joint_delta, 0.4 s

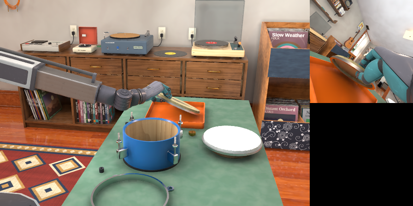R joints 18 75 221 105 -41 -111, 897 -111 108, 72 29 -62, 58 23 78, 8, tips 15 33 122, 21 57 121, 5 56 122, -12 60 119, -28 52 107. Torso joints 609. Base. Camera 504 -1436 592, 24 91 -35, 97 -25 0

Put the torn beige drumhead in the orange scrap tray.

R507494495337519621492t501511497i500497499m500494497r500499500l500501501 B500500500
